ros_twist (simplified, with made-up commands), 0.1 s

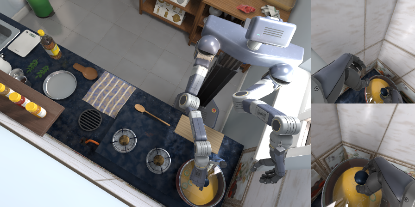R 743 34 300, 4 46 -88, 100 -7 0, 32, tips 14 13 124, 14 77 126, 7 45 63, -10 42 56, -22 42 51. L 656 153 574, 48 -31 -82, -46 -89 7, 35, tips 15 -22 124, 21 -71 126, 4 -72 125, -13 -72 122, -27 -74 109. Base. Camera 841 -283 1386, -35 -7 -93, -37 93 7

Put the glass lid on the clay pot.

right_twist: {linear: {x: 0.000, y: 0.000, z: 0.000}, angular: {x: 0.00, y: 0.00, z: 0.00}}
right_gripper: {position: 0.043}
right_thumb: {thumb_x: 0.000, thumb_y: 0.016, thumb_z: 0.000}
right_index: {index_x: 0.000, index_y: -0.012, index_z: -0.009}
right_middle: {middle_x: 0.000, middle_y: -0.014, middle_z: 0.007}
right_ring: {ring_x: 0.000, ring_y: 0.007, ring_z: 0.035}
right_little: {little_x: -0.011, little_y: 0.017, little_z: 0.012}
left_twist: {linear: {x: 0.000, y: 0.000, z: 0.000}, angular: {x: 0.00, y: 0.00, z: 0.00}}
left_gripper: {position: 0.035}
left_thumb: {thumb_x: 0.000, thumb_y: 0.000, thumb_z: 0.000}
left_index: {index_x: 0.000, index_y: 0.000, index_z: 0.000}
left_middle: {middle_x: 0.000, middle_y: 0.000, middle_z: 0.000}
left_ring: {ring_x: 0.000, ring_y: 0.000, ring_z: 0.000}
left_little: {little_x: 0.000, little_y: 0.000, little_z: 0.000}
cmd_vel: {linear: {x: 0.000, y: 0.000}, angular: {z: 0.00}}
